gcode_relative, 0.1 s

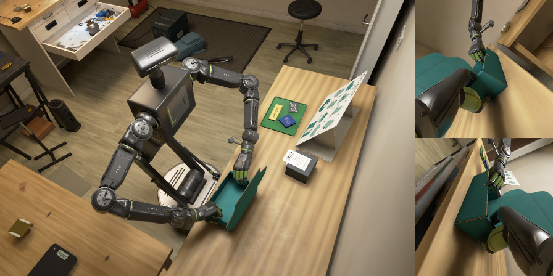R 444 -312 892, 54 7 -84, 21 96 21, 2, tips 9 30 123, 24 46 124, 7 49 126, -10 43 55, -22 41 50. L 452 -93 887, 28 -46 -85, 11 89 -44, 6, tips 15 -36 122, 21 -57 122, 5 -58 124, -12 -62 121, -28 -70 109. Base. Camera 751 -705 2138, -36 49 -79, 87 47 -11

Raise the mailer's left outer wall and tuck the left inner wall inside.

T1 G91 G1 X0.1 Y0.6 Z0.2 A0.0 B0.0 C0.0 S0.0
T2 G91 G1 X-0.7 Y-0.8 Z-1.3 A3.3 B-0.3 C0.1 S0.5
T2 M100 (thumb) 0.9 1.1 1.1
T2 M100 (index) -0.5 -1.6 0.7
T2 M100 (ring) 0.4 1.4 -0.7
M100 (base) 0.0 0.2 0.1
